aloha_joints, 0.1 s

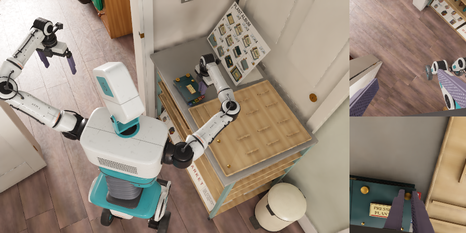R joints 92 33 -90 68 -89 92 80, 578 -239 58, 0 0 -100, -71 -70 0, 15. L joints 10 134 5 98 136 -98 9, 324 432 313, 0 0 -100, 0 -100 0, 128. Torso joints 313. Base. Camera -485 -298 1476, 51 10 -85, 26 -97 4
[0.182, 2.335, 0.082, 1.704, 2.366, -1.717, 0.155, 1.00, 1.603, 0.580, -1.562, 1.190, -1.556, 1.604, 1.400, 0.12, 0.313, 0.000, 0.000, 0.000]

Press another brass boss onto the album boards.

[0.182, 2.335, 0.083, 1.704, 2.367, -1.717, 0.155, 1.00, 1.600, 0.580, -1.563, 1.191, -1.559, 1.601, 1.401, 0.00, 0.313, 0.000, 0.000, 0.000]
